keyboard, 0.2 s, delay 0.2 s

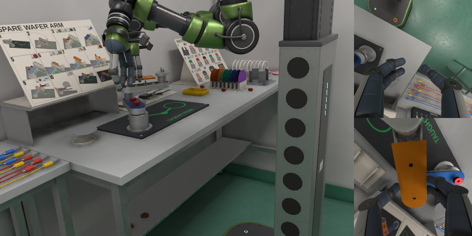R -184 230 1307, 0 100 0, 36 0 -93, 51, tips 0 -34 145, 12 34 147, -12 34 146. L -161 174 901, 0 100 1, -23 1 -97, 31, tips 0 25 145, 12 -24 146, -12 -24 146. Base. Camera 403, -2 30 95, 100 6 0

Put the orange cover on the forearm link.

R> f3 w2 e1 x15 L> x1
